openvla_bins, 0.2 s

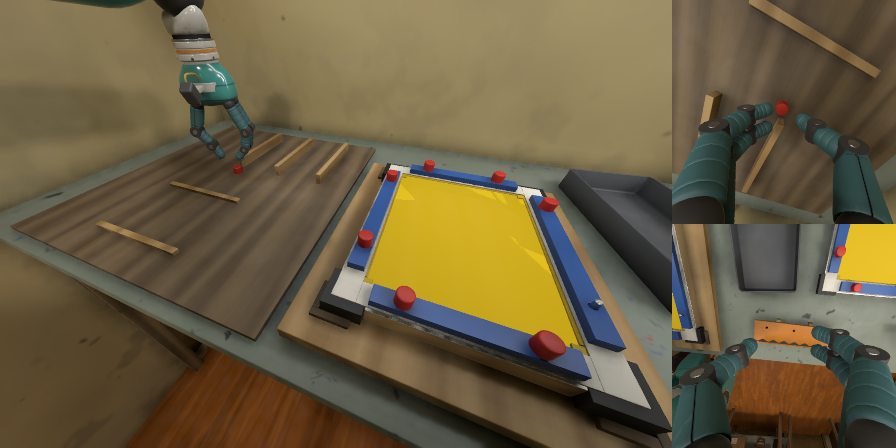R 464 -3 67, 0 75 66, 98 13 -15, 60, tips 0 -39 145, 12 38 146, -12 38 146. L -215 -149 456, 1 75 66, -100 2 -1, 25, tips 0 22 146, 12 -20 147, -12 -20 146. Base. Head 12 41. Camera 246, 0 -75 -66

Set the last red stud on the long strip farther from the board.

128 128 128 128 128 128 121 128 128 128 128 128 128 128 128 128 128 128 129 128 128 128 50 128 128 128 128 128 128 128 128 128 128 128 128 128 128
